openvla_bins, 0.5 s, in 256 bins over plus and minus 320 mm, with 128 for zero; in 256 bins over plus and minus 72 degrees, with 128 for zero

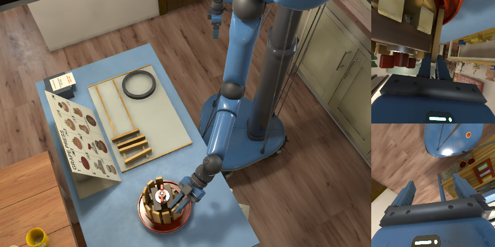R 157 -491 1966, 2 51 86, -7 86 -51, 94. L -39 324 1454, -63 76 15, 67 63 -39, 17. Base. Camera 2355, -2 -51 -86

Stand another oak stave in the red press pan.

128 128 128 128 128 128 255 125 108 104 121 137 131 57 128 128 128
